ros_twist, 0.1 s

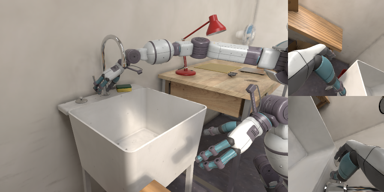R 1120 -195 919, 51 -18 -84, 55 82 16, 50, tips 21 23 153, 30 93 154, 6 93 154. L 689 304 897, 72 -40 -56, -40 -91 13, 119, tips 21 13 152, 30 -130 154, 6 -130 154. Camera 891 826 1267, 0 -94 -35, -100 0 0

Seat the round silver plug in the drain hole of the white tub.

right_twist: {linear: {x: 0.007, y: 0.027, z: -0.015}, angular: {x: -0.06, y: -0.46, z: -0.06}}
right_gripper: {position: 0.037}
right_thumb: {thumb_x: 0.010, thumb_y: 0.103, thumb_z: -0.020}
right_index: {index_x: 0.000, index_y: -0.063, index_z: -0.010}
right_middle: {middle_x: 0.000, middle_y: -0.035, middle_z: -0.010}
left_twist: {linear: {x: 0.000, y: 0.001, z: 0.000}, angular: {x: 0.00, y: 0.00, z: 0.00}}
left_gripper: {position: 0.119}
left_thumb: {thumb_x: 0.000, thumb_y: 0.000, thumb_z: 0.000}
left_index: {index_x: 0.000, index_y: 0.000, index_z: 0.000}
left_middle: {middle_x: 0.000, middle_y: 0.000, middle_z: 0.000}
